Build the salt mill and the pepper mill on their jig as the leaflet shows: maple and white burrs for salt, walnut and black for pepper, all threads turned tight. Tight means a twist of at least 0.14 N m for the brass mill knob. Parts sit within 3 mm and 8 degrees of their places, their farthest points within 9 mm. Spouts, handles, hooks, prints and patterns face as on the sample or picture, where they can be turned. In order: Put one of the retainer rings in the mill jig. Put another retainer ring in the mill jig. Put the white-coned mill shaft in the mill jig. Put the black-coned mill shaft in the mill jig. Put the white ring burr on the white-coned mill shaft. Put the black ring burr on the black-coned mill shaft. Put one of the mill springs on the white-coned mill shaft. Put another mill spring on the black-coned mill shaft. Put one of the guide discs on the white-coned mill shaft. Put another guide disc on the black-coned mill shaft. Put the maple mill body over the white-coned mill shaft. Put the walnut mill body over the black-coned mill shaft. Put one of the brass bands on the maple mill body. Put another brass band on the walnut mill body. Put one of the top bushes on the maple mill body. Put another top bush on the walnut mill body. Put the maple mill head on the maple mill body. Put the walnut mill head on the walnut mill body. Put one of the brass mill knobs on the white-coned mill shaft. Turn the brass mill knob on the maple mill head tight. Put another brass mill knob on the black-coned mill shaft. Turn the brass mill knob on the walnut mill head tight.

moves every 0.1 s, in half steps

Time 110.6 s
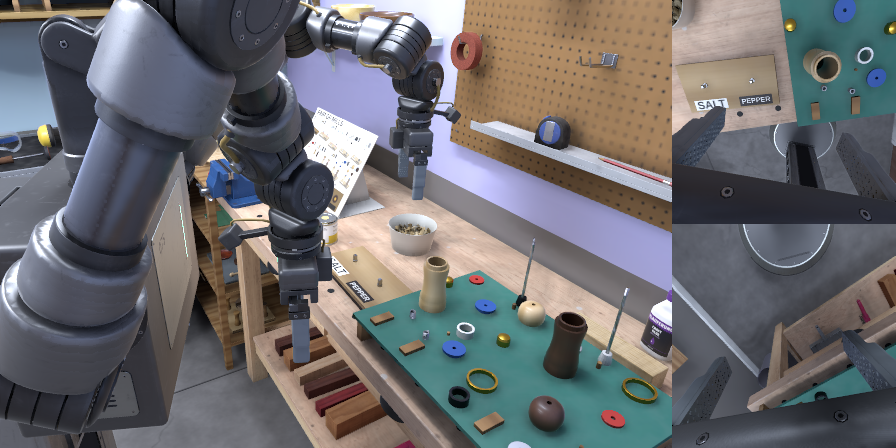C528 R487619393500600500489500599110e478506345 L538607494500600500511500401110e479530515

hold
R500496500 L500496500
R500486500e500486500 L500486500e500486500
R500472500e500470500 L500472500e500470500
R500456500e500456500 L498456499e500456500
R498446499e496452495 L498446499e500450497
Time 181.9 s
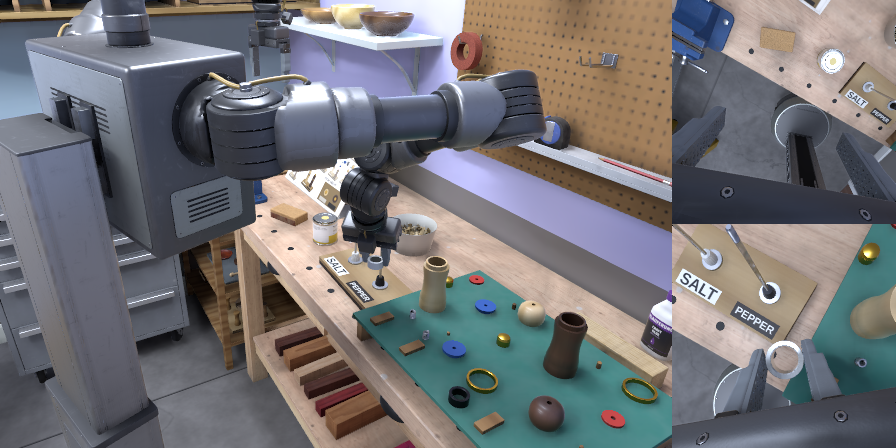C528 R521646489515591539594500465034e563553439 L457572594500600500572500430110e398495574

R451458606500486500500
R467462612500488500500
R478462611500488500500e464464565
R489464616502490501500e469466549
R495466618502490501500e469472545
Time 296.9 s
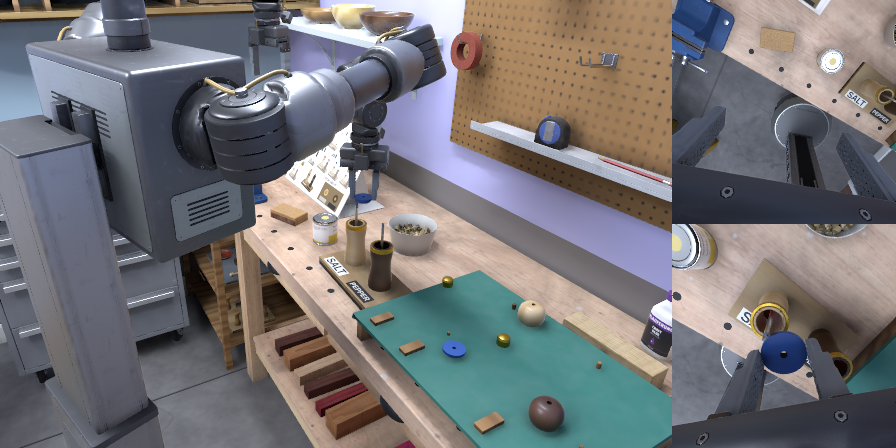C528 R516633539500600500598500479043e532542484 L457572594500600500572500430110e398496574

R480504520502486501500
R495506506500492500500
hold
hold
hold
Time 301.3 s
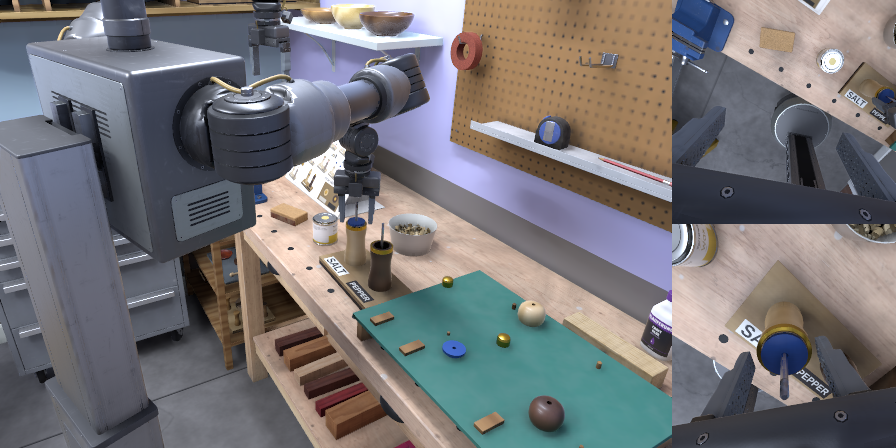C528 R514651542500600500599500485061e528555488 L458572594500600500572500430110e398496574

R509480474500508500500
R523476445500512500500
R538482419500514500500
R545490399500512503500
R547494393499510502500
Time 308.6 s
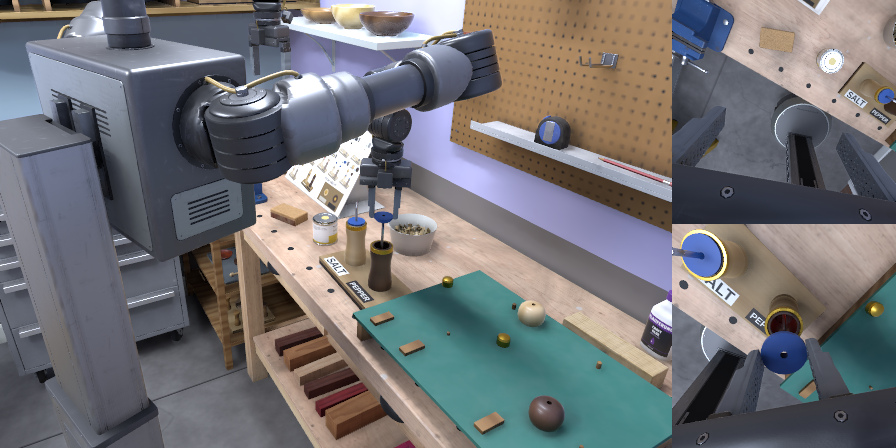C528 R528633512500600500599500486042e552541462 L458572594500600500572500430110e398495574

R499506502
R500514500
R500524500
R501532498
R498548499
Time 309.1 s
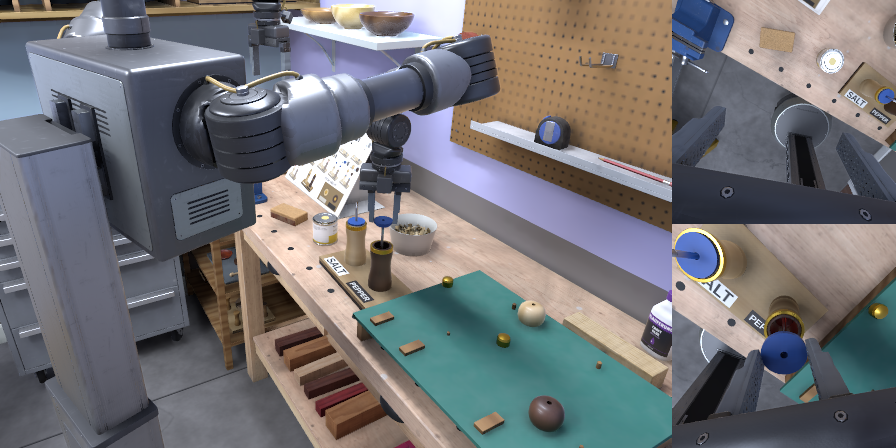C528 R528637512500600500599500486042e552544463 L458572594500600500572500430110e398495574

R498560499
R500558500
R502548501
R500536500
R500530497
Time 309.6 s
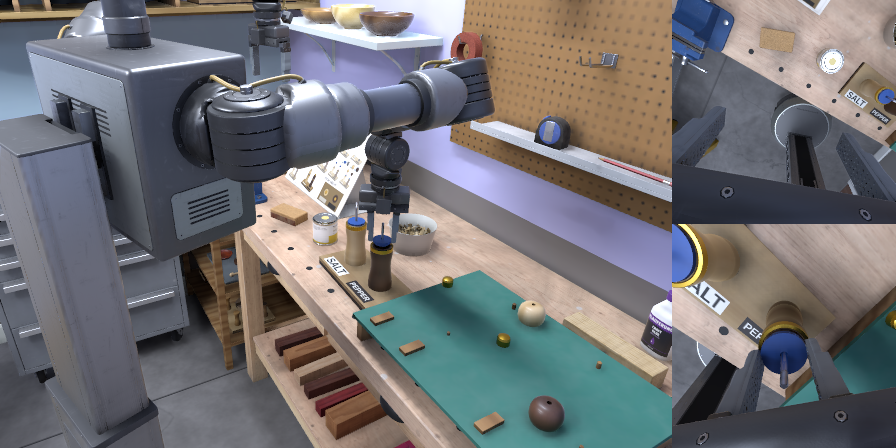C528 R527650513500600499599500486042e551553464 L458572594500600500572500430110e398495574

R498524499
R500520500
R500518500
hold
R501510498
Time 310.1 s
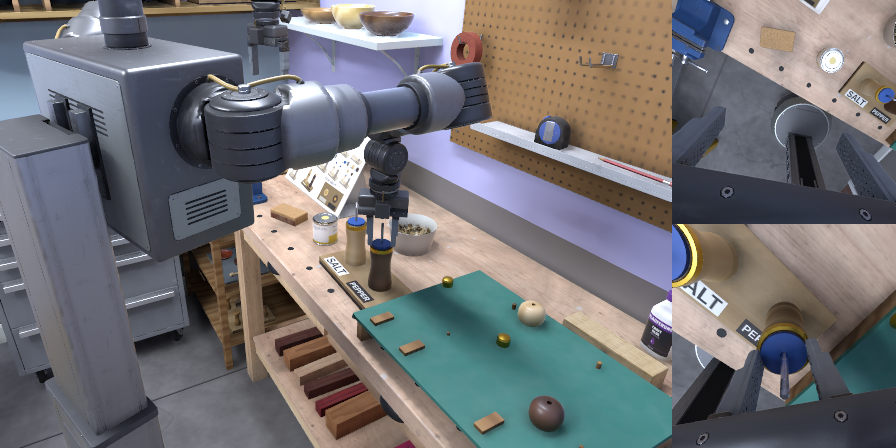C528 R527652512501600500599499486042e551554464 L457572594500600500572500430110e398495574

R501502498
R500496500
R500490500e499486502
hold
hold
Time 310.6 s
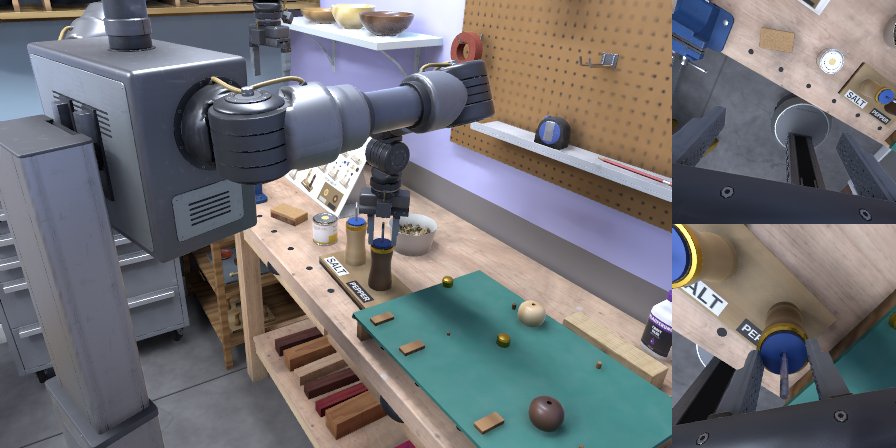C528 R528651513500600500599500486042e551553464 L458572594500600500572500430110e398496574

hold
hold
hold
R500502500
R498506499
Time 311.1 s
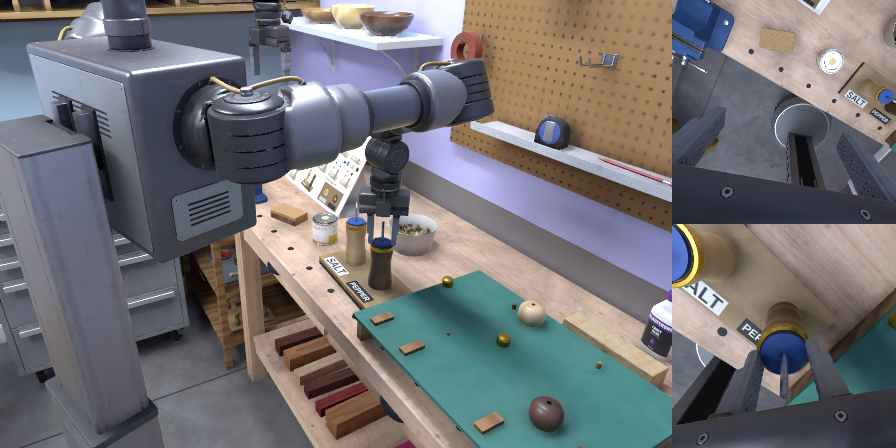C528 R528651513500600500599500486042e551553464 L458572594500600500572500430110e398496574

R498506499
hold
hold
hold
R500500500500500500519
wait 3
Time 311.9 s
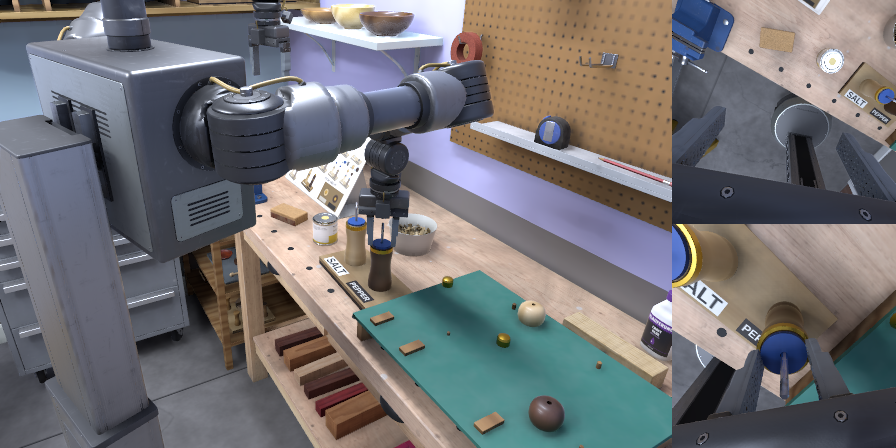C528 R527651512500600500599500486042e551553464 L458572594500600500572500430110e398496574

hold
hold
hold
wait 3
R504492488504504501510
R510486473508506499500
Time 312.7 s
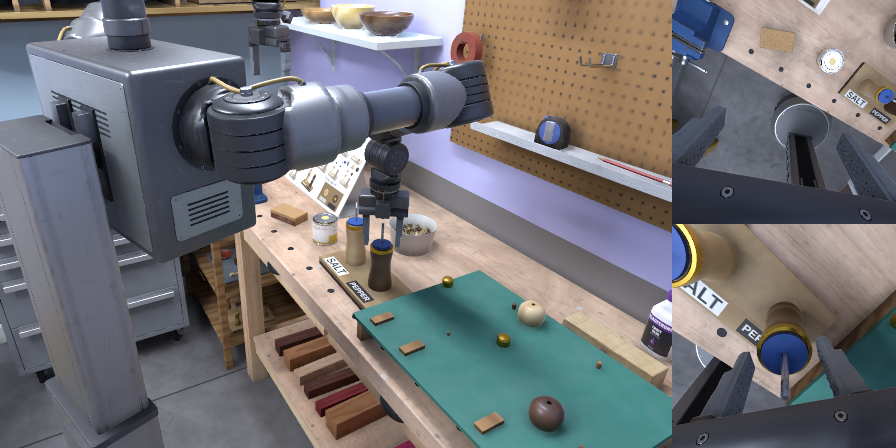C528 R527651512500600500599500485065e552553464 L457572594500600500572500430110e398496574

R536484452514510498500
R559488437515510496500
R584494430515510496500
R593500435514510498500
R600506440511508498500e534500391
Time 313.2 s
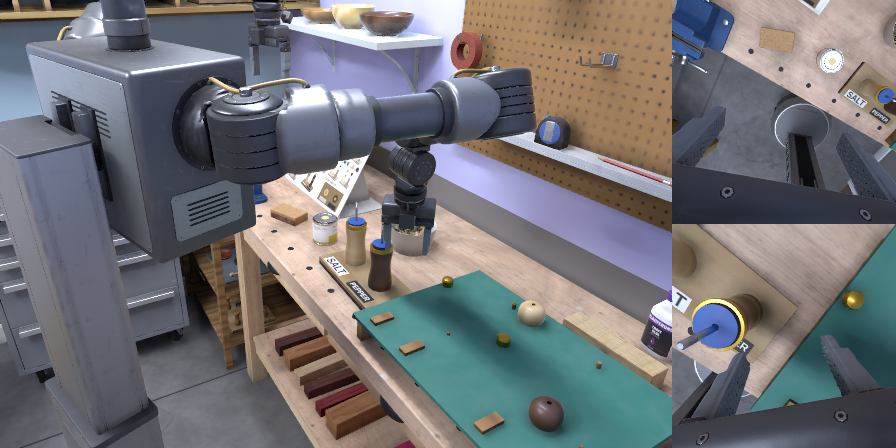C528 R542649498503599512597500477071e563552441 L458572594500600500572500430110e398496574

R600510442510508497500
R602510446511508496500
R602512446512508497500
R605512446512508497500
R605512446512510497500
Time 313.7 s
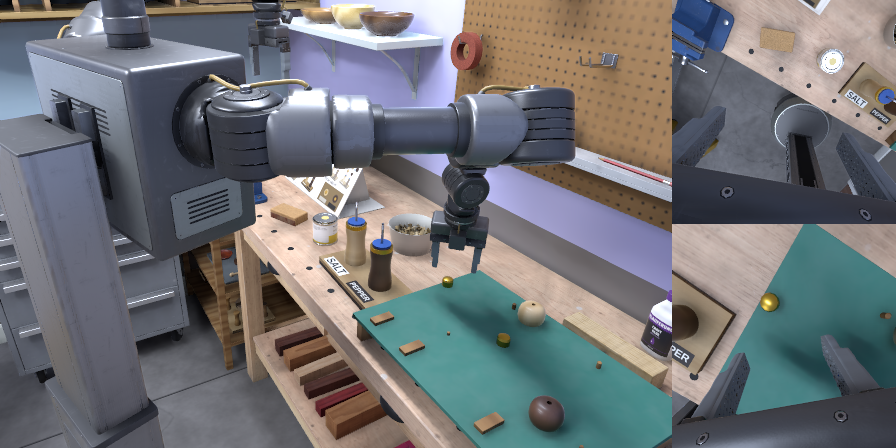C528 R567651485506598521596500471071e567554416 L457572594500600500572500430110e398495574

R607512447514510495500
R605512449514510495500
R603512449512508494500e496508442
R596510452512508494500
R583508459511508496500
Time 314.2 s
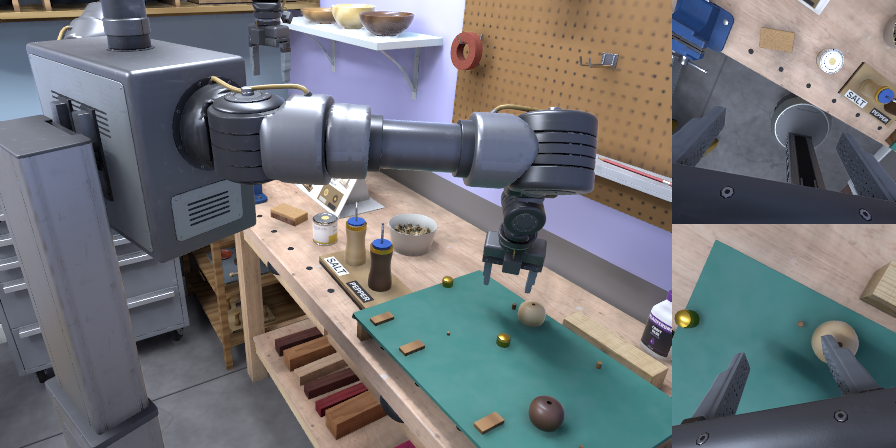C528 R592654473512595530593500464071e566557401 L458572594500600500572500430110e398496574

R565506466508508496500
R546504479505504496500
R528502486504502498500
R512502494
R504500498
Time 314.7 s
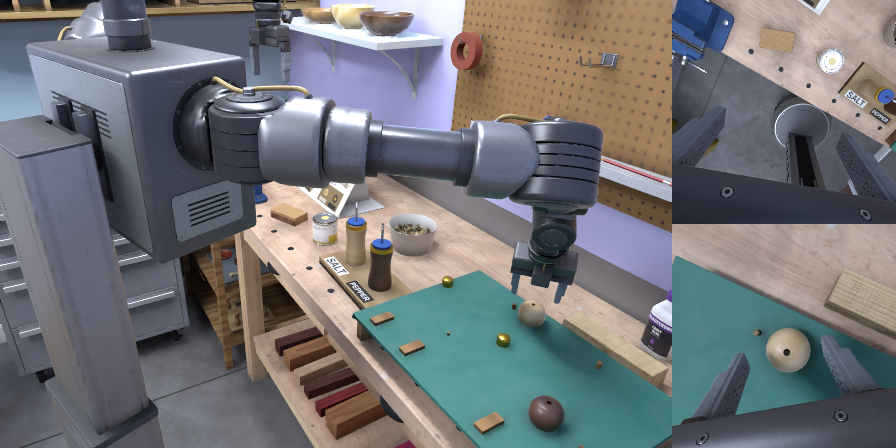C528 R603656467514593534592500460071e566559397 L458572594500600500572500430110e398496574

hold
hold
hold
R499512502
R497524500
R498534499
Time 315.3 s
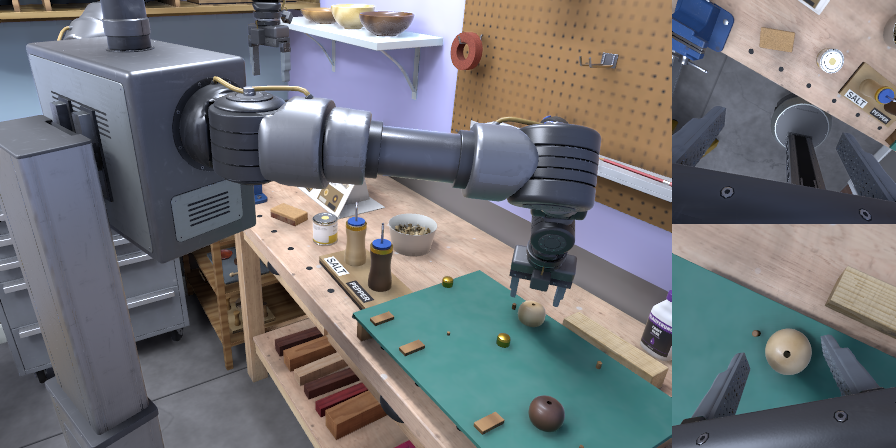C528 R602658467514593534592500461071e566560397 L458572594500600500572500430110e398496574

R501538498
R500540500501500498500
R498538499
R500530500
R500522500
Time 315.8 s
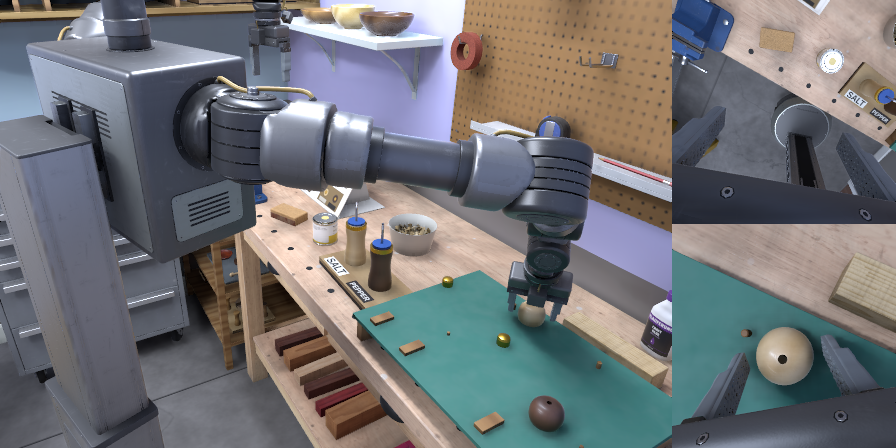C528 R603667467515593535592500461071e566565400 L458572594500600500572500430110e398496574

hold
hold
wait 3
R500500500500500500460
R500500500500500500460
R500500500500500500460
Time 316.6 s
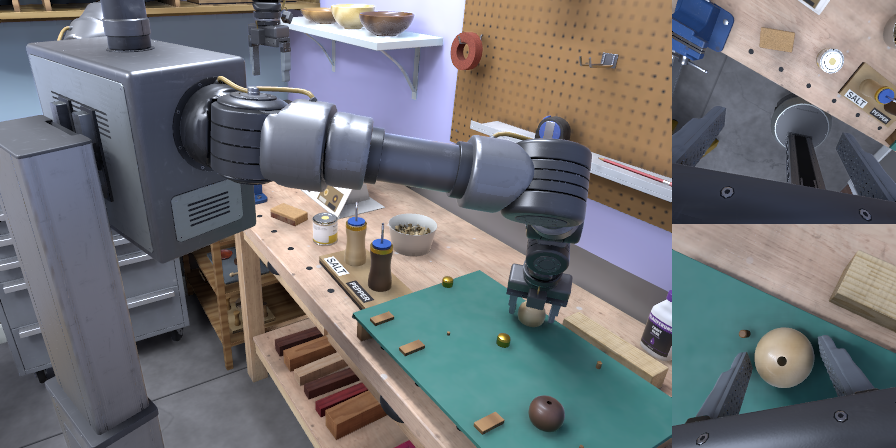C528 R603668467515593535592500461059e566566400 L458572594500600500572500430110e398496574

R498500499500500500460
R498500499500500500490
R498500499500500500490
R500500500500500500490
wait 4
R494486505500498500500
R485470514500496500500
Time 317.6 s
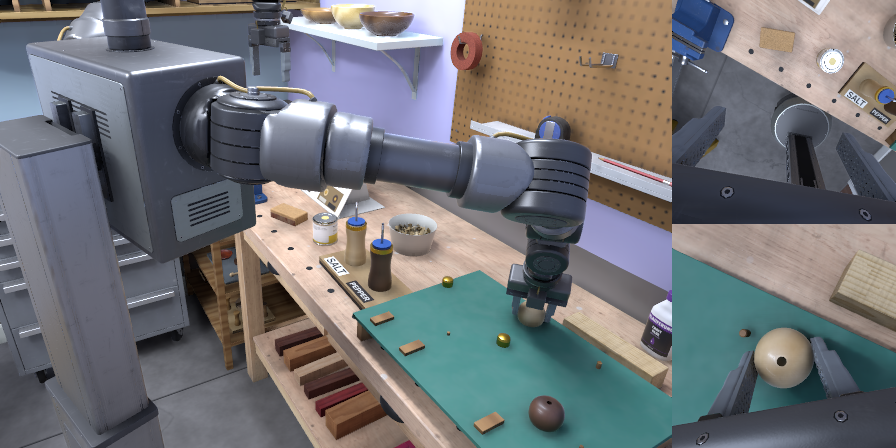C528 R602668467515593535592500461053e566566400 L458572594500600500572500430110e398496574

R458454536500494500500
R433448557500492500500e505468516
R414450573500492500500e506468532
R410454575499494502500
R406460580499494502500
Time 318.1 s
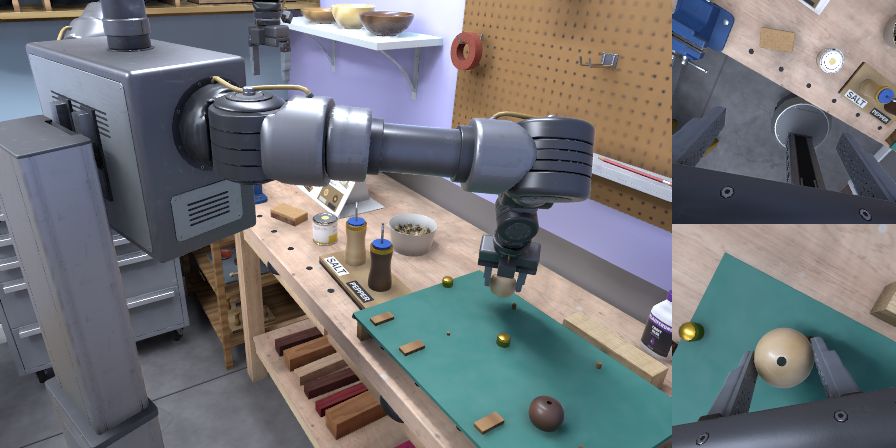C528 R587656480513593535594500466053e567559404 L457572594500600500572500430110e398496574

R406462580500494500500
R406464580500494500500
R407464578500494500500
R406464580500492500500e495478584
R403464580500492500500
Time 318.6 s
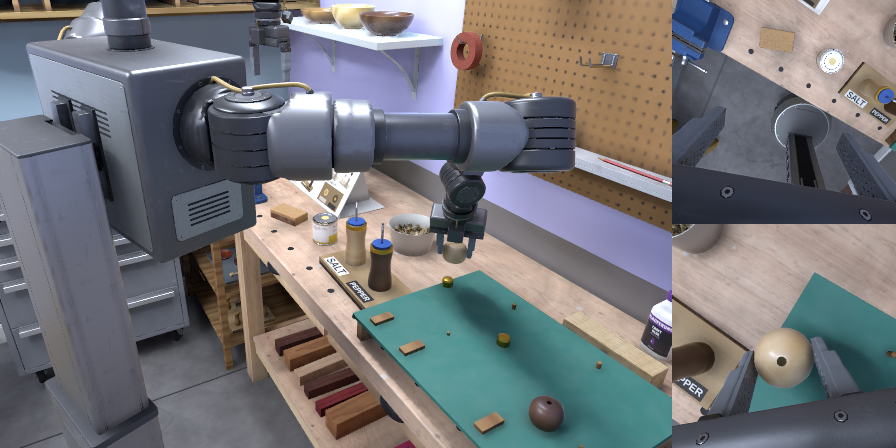C528 R564647500511593536596500471053e567555420 L458572594500600500572500430110e398496574

R406464577499492502500
R406464580500492500500
R406464580500492500500
R406464580500492500500e468476601
R406464580e462472599
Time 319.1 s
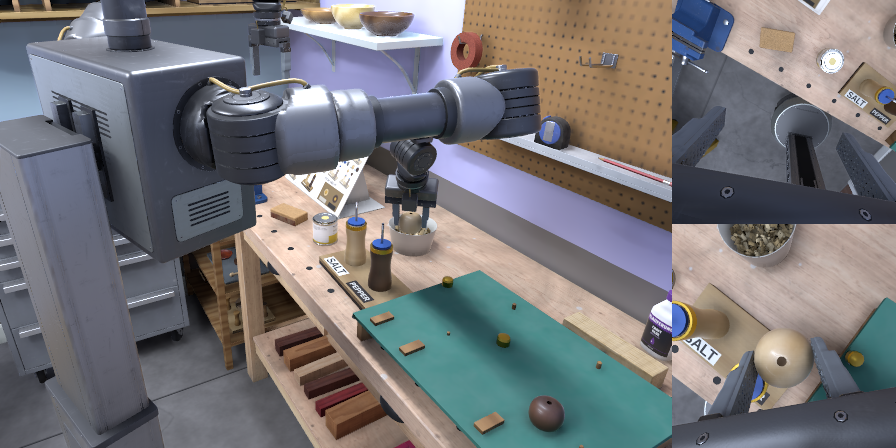C528 R542639519509593536597500477053e562550443 L458572594500600500572500430110e398496574

R406464580500494500500e454474603
R406468577500494500500e450476595
R410470575500494500500e446478589
R421480566502494501500e448486576
R435486554502494501500e457494561
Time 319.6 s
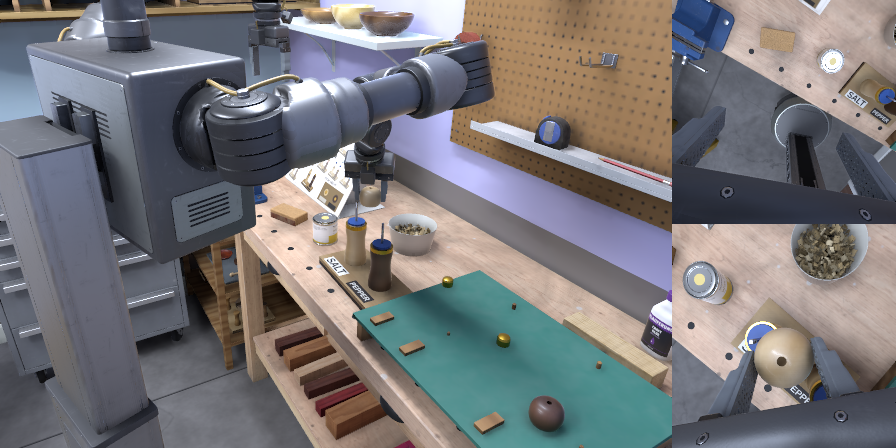C528 R520632537507593537598500482053e549545466 L457572594500600500572500430110e398496573

R458498533500494500500
R474502521500494500500
R490508507
hold
R500500500
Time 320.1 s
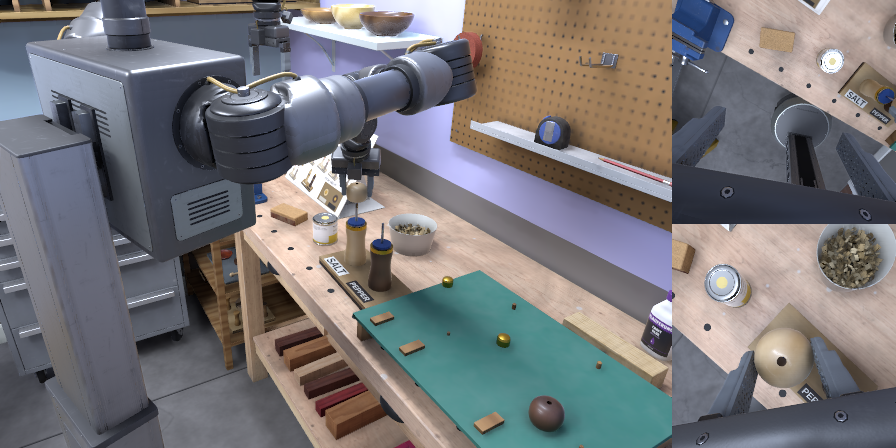C528 R514632542506593537599500485053e545546472 L458572594500600500572500430110e398496574

hold
hold
R500506500
R500514500
R500520500
R500524500
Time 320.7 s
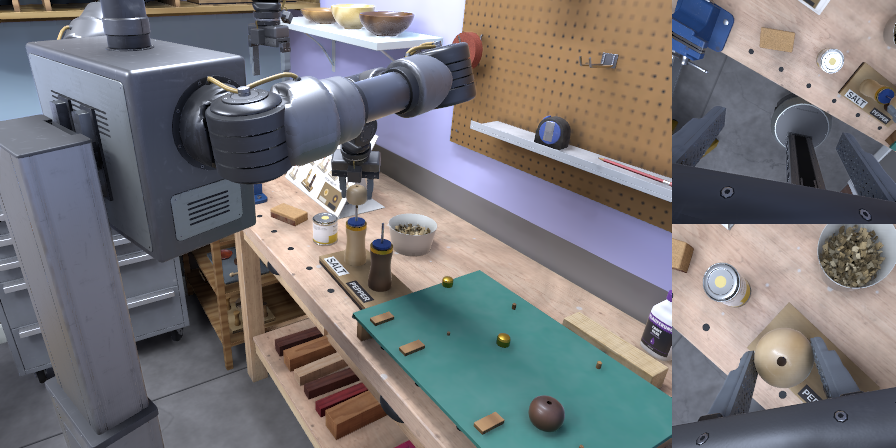C528 R514634542505593537599500485053e545547472 L458572594500600500572500430110e398496574

R501538498
R500552497
R501552498
R500540500
R500528500
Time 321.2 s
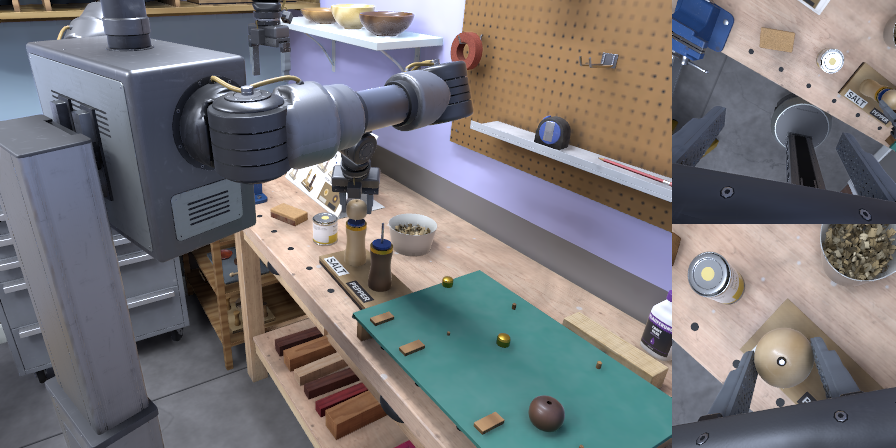C528 R514645542505593537599500485053e545555473 L458572594500600500572500430110e398496574

R498520499
hold
hold
hold
hold
R500502500500500500519
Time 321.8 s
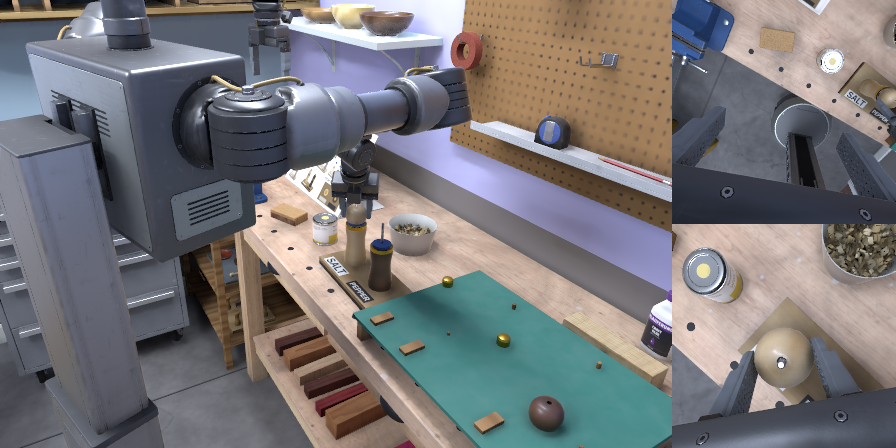C528 R514647542506593537599500485053e545557473 L458572594500600500572500430110e398496574

hold
hold
hold
hold
hold
R500486490500504500500
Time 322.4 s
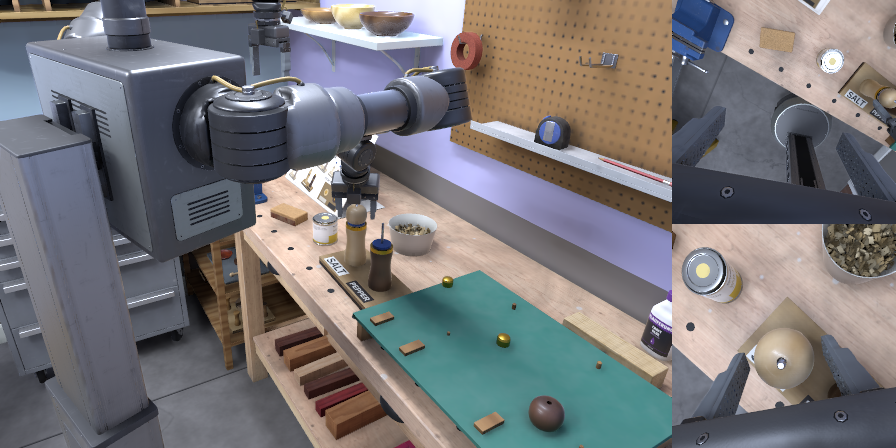C528 R514647542506593537599500485072e545557473 L458572594500600500572500430110e398496574

R499470477500510500500
R503448452500518500500
R507434430500526500500e521440468
R518432409500532500500
R529444397500532500500
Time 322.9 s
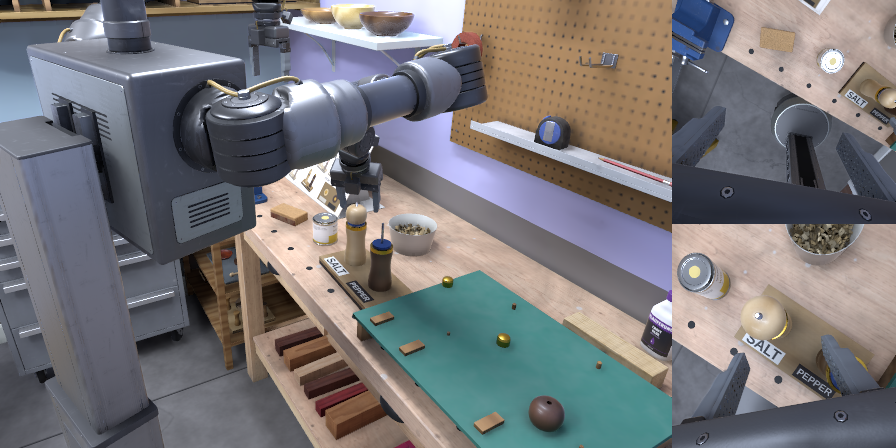C528 R516634527513593536594500467072e549547467 L457572594500600500572500430110e398496573

R541462391500532500500
R549480387499532502500
R555498386497530500500
R558508389497528500500
R561518391498526499500e538504416
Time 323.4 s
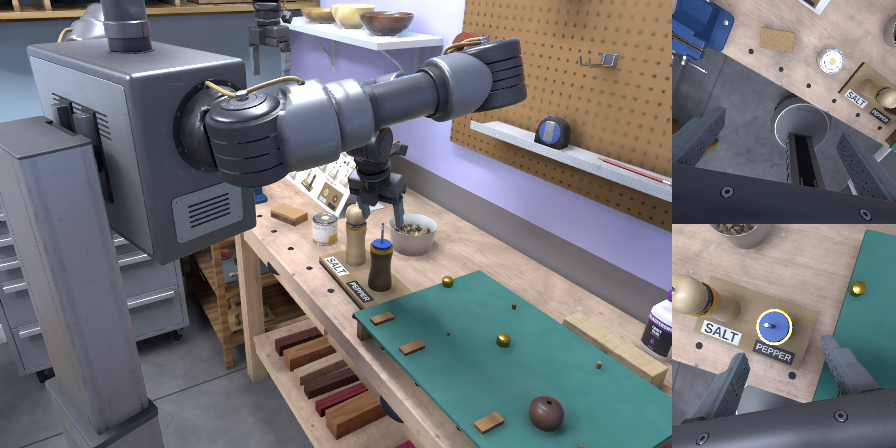C528 R527631503520593532585500447072e558542450 L458572594500600500572500430110e398496573

R563522392500526500500e536510405
R563526392500526500500
R561528391500528500500
R562526394498526499500
R562526394498526499500
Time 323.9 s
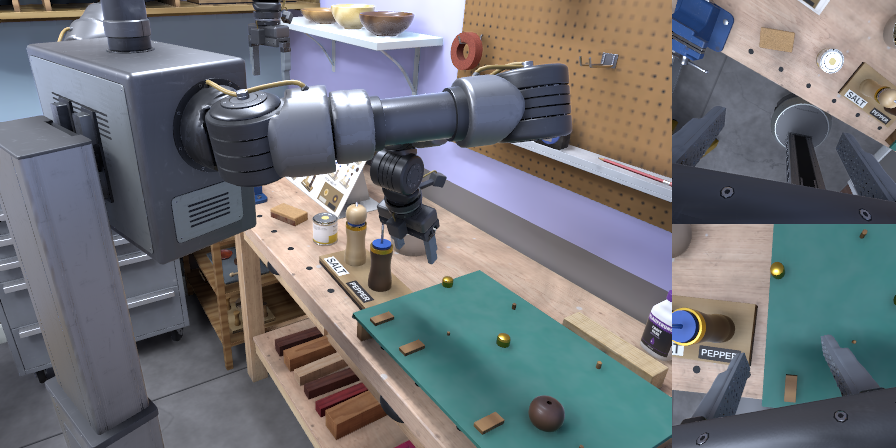C528 R543638475527593526569500428072e566547424 L458572594500600500572500430110e398496573

R560526395500526500500e508522372
R562526394500528500500
R562524394500526500500
R563526392500526500500
R563526392500526500500
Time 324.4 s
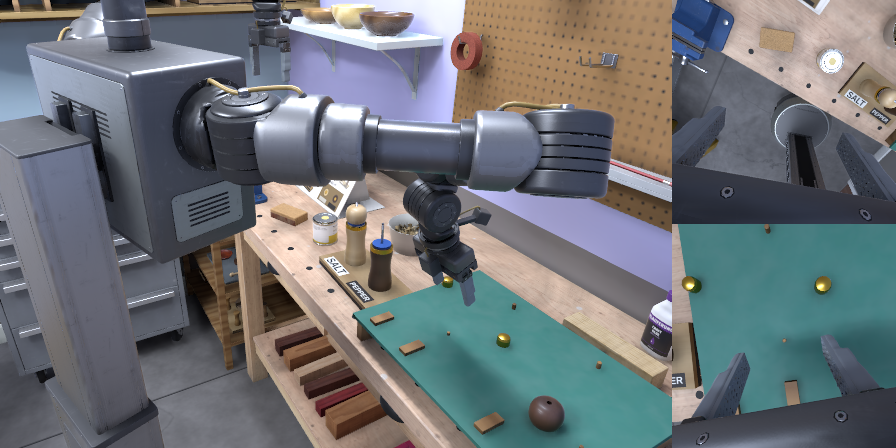C528 R558644449532593520552501414072e565553391 L458572594500600500572500430110e398496573

R562524394500528500500
R560524395500528500500
R560524393500526500500
R560526393498526499500
R560524393498526499500
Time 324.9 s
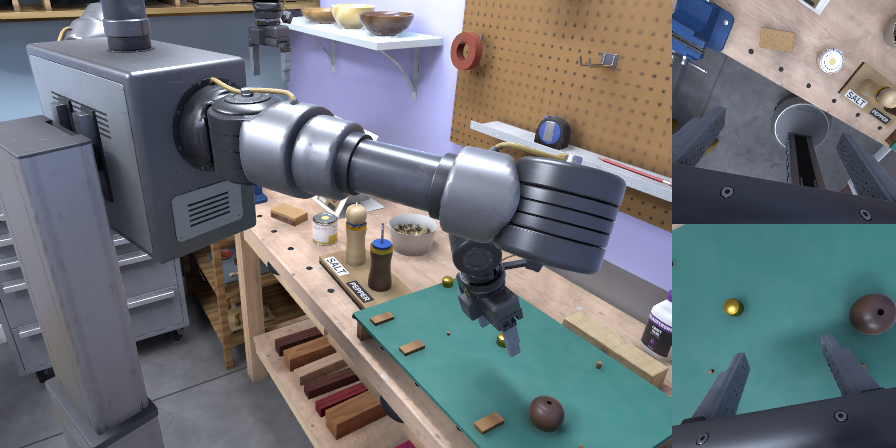C528 R573650424536593512531500405072e553558361 L457572594500600500572500430110e398496573

R558524399500526500500
R557524400500526500500
R548520416500522500500
R538516431500516500500
R527510453501512498500
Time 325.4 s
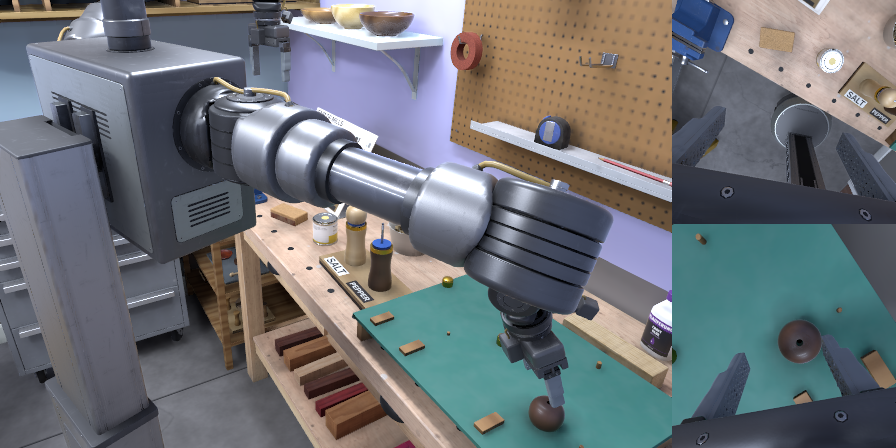C528 R584655403537593505514500401072e543559348 L458572594500600500572500430110e398496573

R517506470
R508502486498504499500
hold
hold
hold
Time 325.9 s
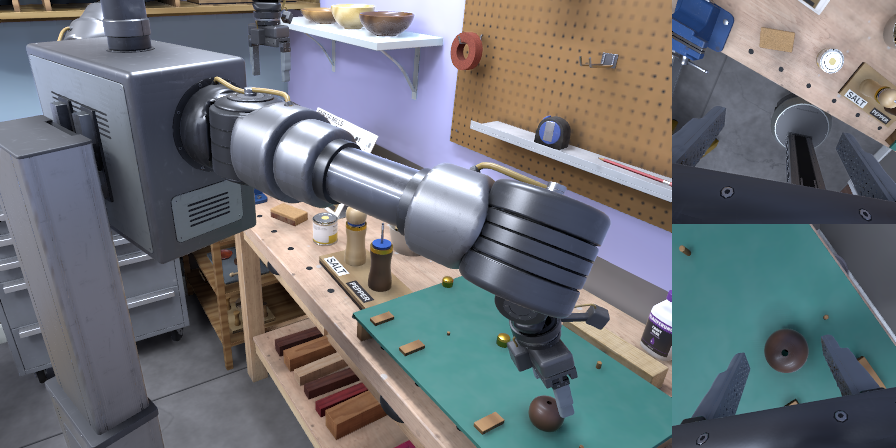C528 R586656400537593504511500401072e541559347 L458572594500600500572500430110e398496573

hold
R499510502
R499524502
R499536502
R500540500
R500538503
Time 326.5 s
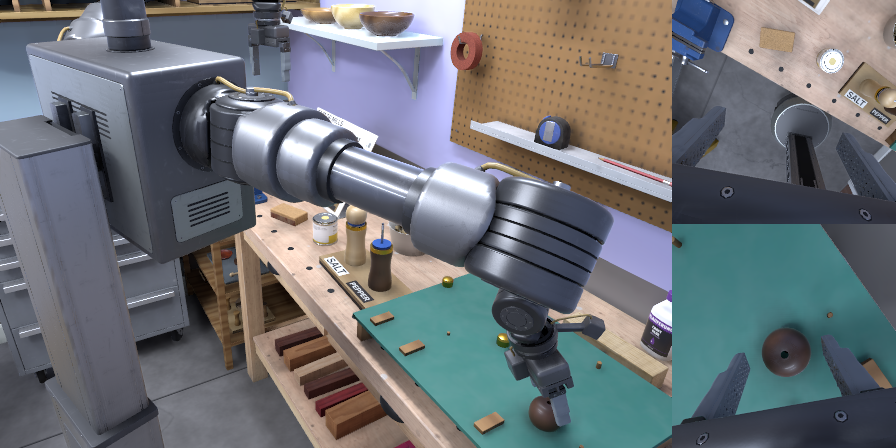C528 R586662400537593504512500401072e544560349 L458572594500600500572500430110e398496573

R500536500
R500530500
R500520500
R498510499
hold
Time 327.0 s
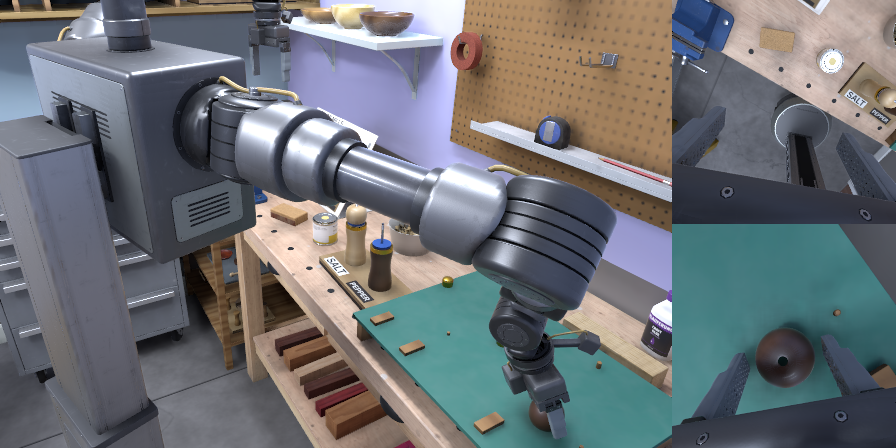C528 R586668400537593504511500401072e546561352 L458572594500600500572500430110e398496573

hold
hold
R502500501502500501460
R502500501502500501460
R500500500501500498460
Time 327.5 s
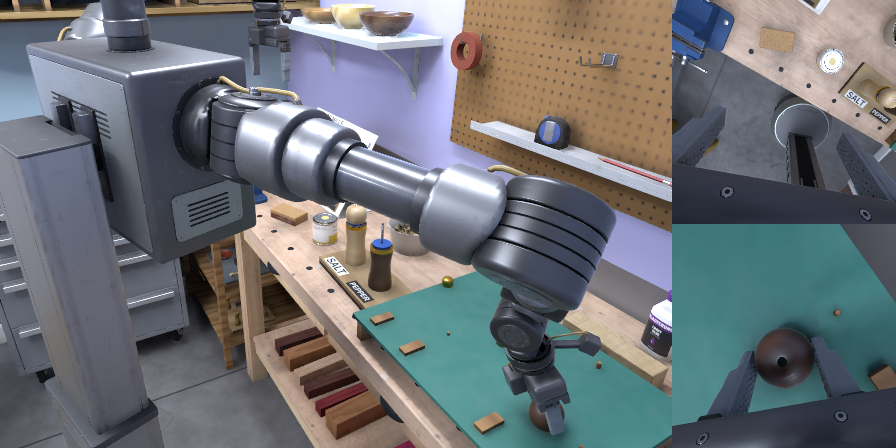C528 R586668400537593505512500401052e546561352 L458572594500600500572500430110e398496573

R497500500501500498460
R497500500500500500490
R500500500500500500490
R500500500500500500490
hold
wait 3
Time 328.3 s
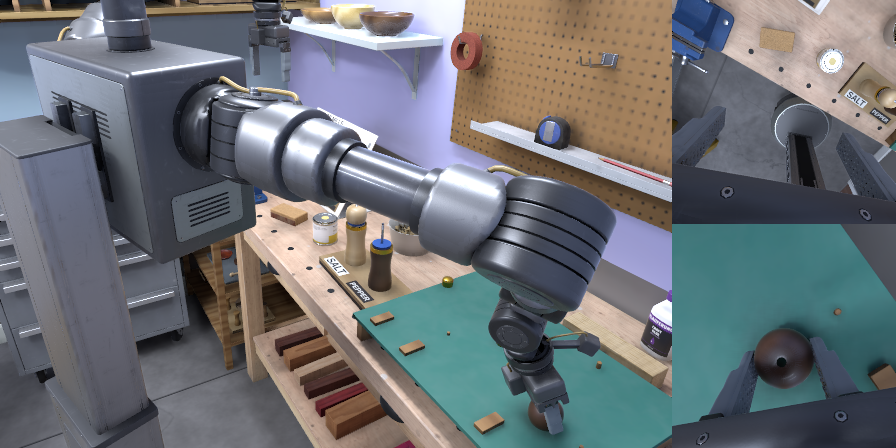C528 R586668401537593505512501401051e546561352 L458572594500600500572500430110e398496573

R498488506500492500500
R494476515500482500500
R480460540500472500500
R465454567500464500500
R452452594500464500500
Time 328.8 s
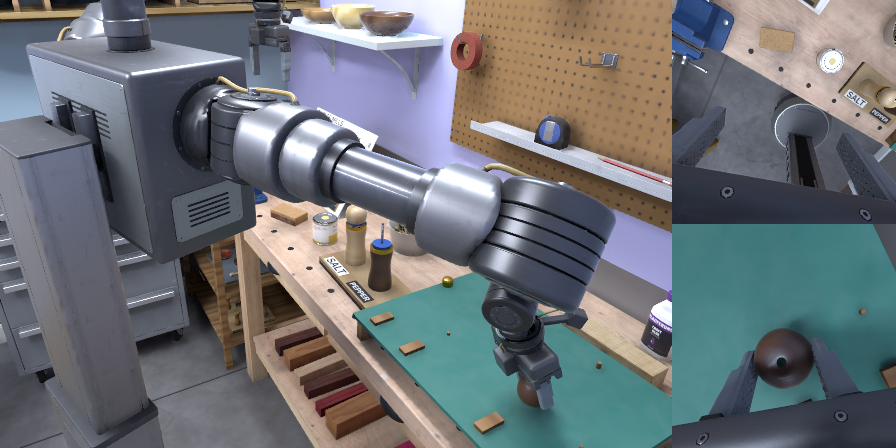C528 R581661409536593512531501405051e544560350 L458572594500600500572500430110e398496573

R448456606500468500500
R444460613500474500500e547494560
R445464611500476500500
R445464611500472500500
R442468609499468502500
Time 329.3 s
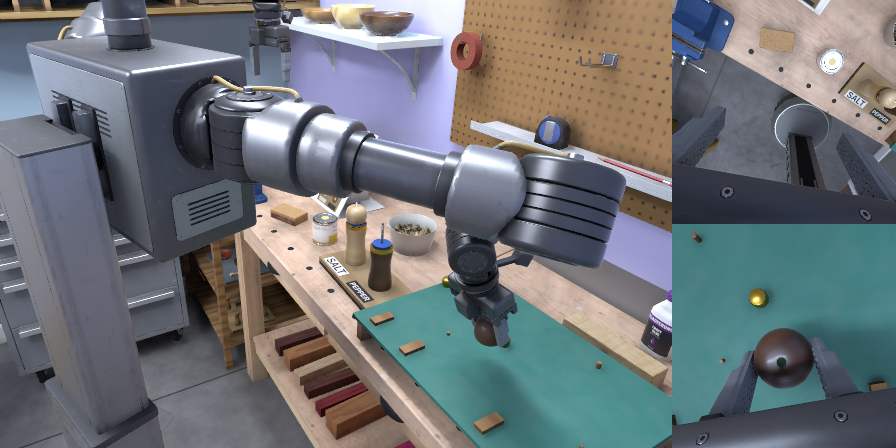C528 R568652436532593520552500415051e554559365 L458572594500600500572500430110e398496574

R442466611500466500500
R442466611500466500500e548480610
R442466611500466500500
R441466613500464500500
R439466612500466500500
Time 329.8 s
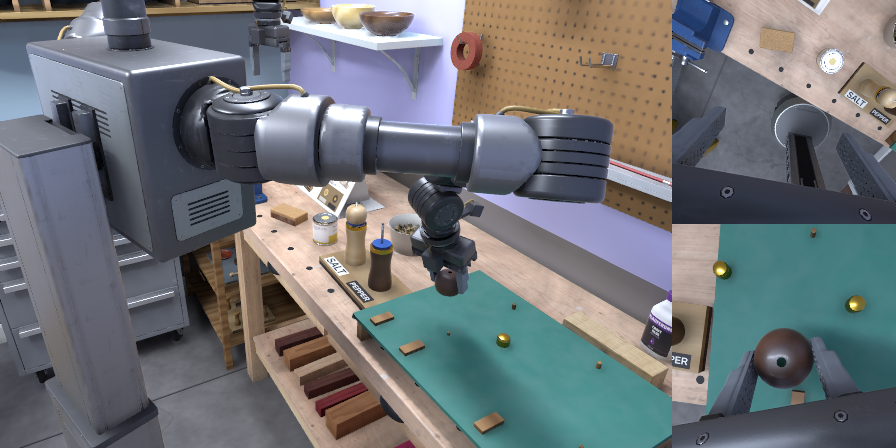C528 R554644463525593528574500433051e565555391 L458572594500600500572500430110e398496574

R440466610500466500500
R440466610500466500500
R443466610500468500500e499468622
R440466610500472500500
R440468610500474500500
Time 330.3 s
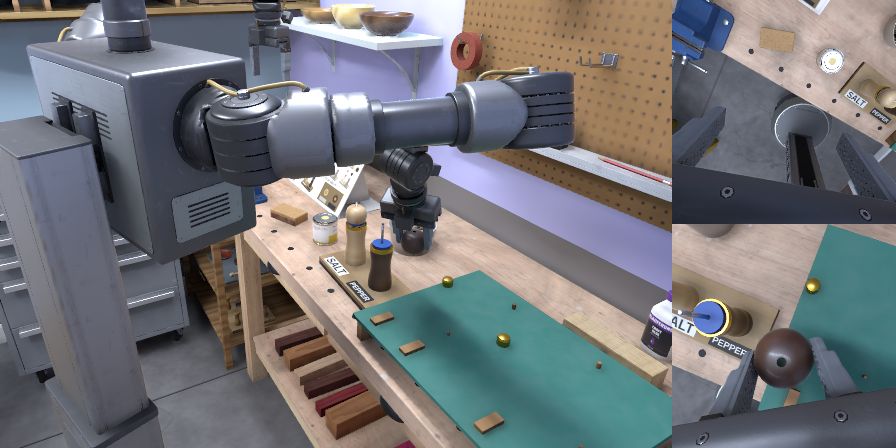C528 R540636489517593533589500455051e566548421 L458572594500600500572500430110e398496573

R443470607502474501500
R445474604502472501500
R452482591502468501500
R459492572500466500500e481494558
R475500544500472500500
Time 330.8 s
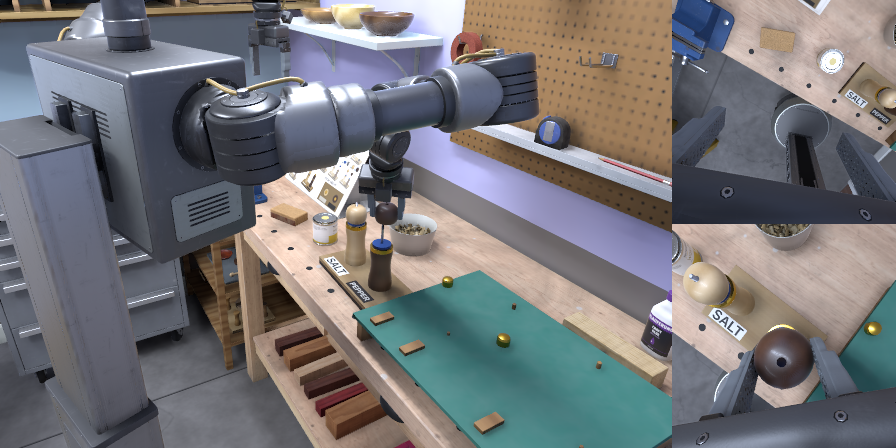C528 R528631511508593537598500479051e561546442 L458572594500600500572500430110e398496573

R487504520500480500500
R496506505502488501500
hold
hold
hold
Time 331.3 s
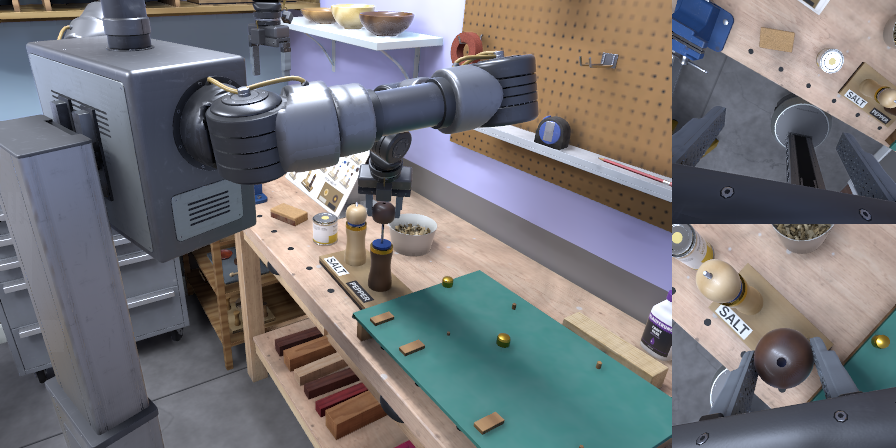C528 R528632513505593538599501486051e561547443 L458572594500600500572500430110e398496574

hold
hold
R500506500
R500512500
R500520500
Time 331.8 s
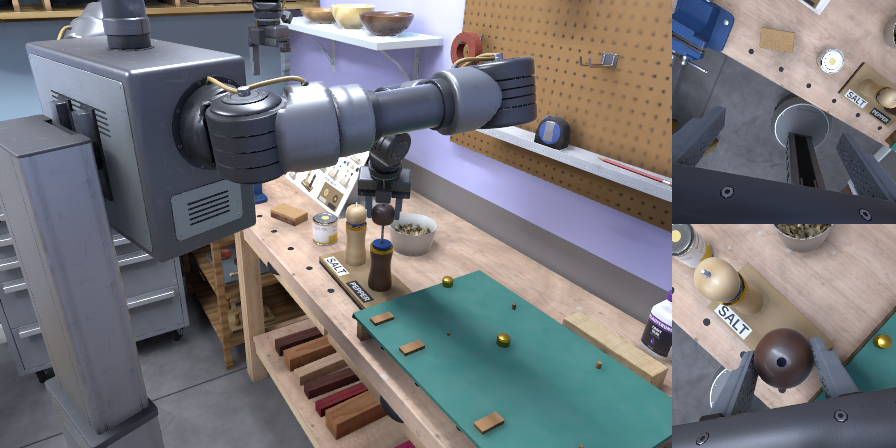C528 R527634513505593537599501486051e561547443 L458572594500600500572500430110e398496574

R500524500
R500538500
R500550500
R500552500
R500542500
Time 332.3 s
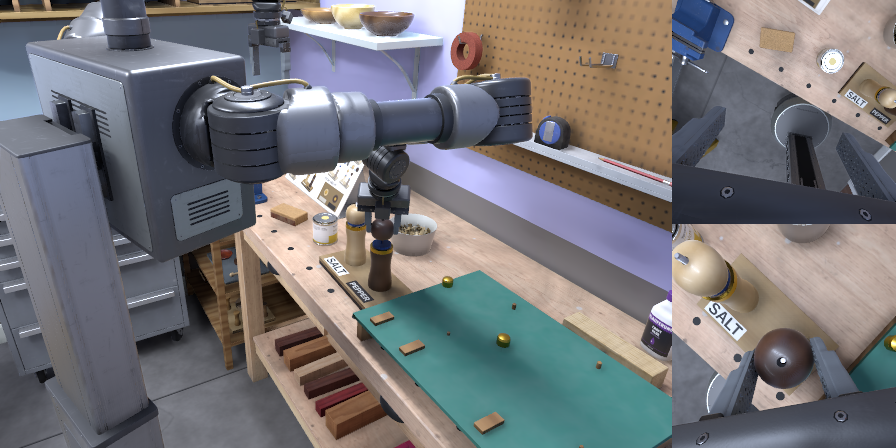C528 R527644513505593537599501486051e561555444 L458572594500600500572500430110e398496574

R500530500
R500520500
hold
hold
hold
R500500500498500499520
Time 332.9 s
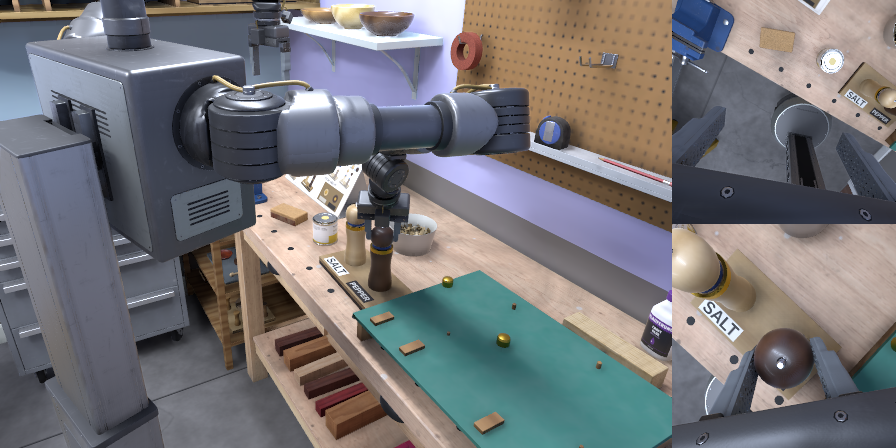C528 R528647513505593538599501486051e561559444 L458572594500600500572500430110e398496574

hold
hold
hold
hold
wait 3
R500490487497502500500
